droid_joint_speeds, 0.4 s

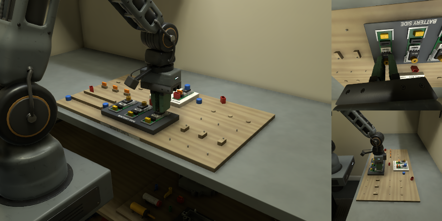R joints 9 14 123 0 43 167, 421 -59 59, 0 0 -100, -6 100 0, 12. Torso joints 462. Base. Camera -215 -549 426, 72 54 -43, 59 -81 -2

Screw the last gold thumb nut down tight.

[0.00, 0.00, 0.00, 0.01, -0.01, 0.01, 0.77, 0.000, 0.000, 0.000, 0.000]
